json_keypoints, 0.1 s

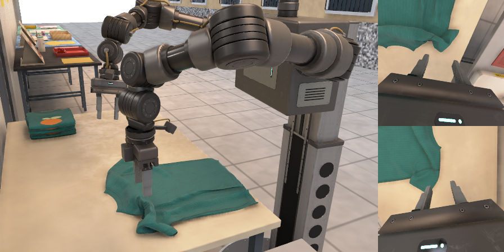R 620 -119 203, 14 28 -95, 98 11 18, 45. L 575 245 141, 0 0 -100, -11 99 0, 58. Base. Camera 701 972 583, -30 -88 -36, -95 31 1
{"right": {"points": [602.8, -152.0, 316.6, 587.8, -122.3, 196.8, 651.7, -115.3, 208.4]}, "left": {"points": [575.2, 244.6, 261.2, 570.5, 283.7, 141.3, 579.4, 206.1, 141.2]}, "base": [0.0, 0.0, 0.000]}

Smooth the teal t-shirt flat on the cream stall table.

{"right": {"points": [603.8, -151.7, 316.1, 588.7, -122.0, 196.3, 652.6, -115.0, 207.8]}, "left": {"points": [577.6, 245.0, 218.0, 572.5, 288.0, 98.1, 582.3, 202.5, 97.9]}, "base": [-0.1, 0.0, 0.000]}
